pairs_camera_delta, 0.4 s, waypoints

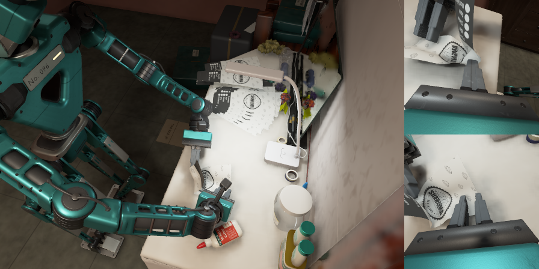R 68 183 899, 32 -17 93, 91 32 -26, 18. L -28 112 949, -13 98 -13, -99 -12 9, 0. Camera 1588, 0 -62 -78

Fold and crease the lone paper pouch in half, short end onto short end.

R: position x=-1 y=+10 z=+13 rotation rx=-1.2 ry=-0.1 rz=+1.0 grip=+1 | L: position x=-15 y=+4 z=+1 rotation rx=-0.1 ry=-0.2 rz=+0.0
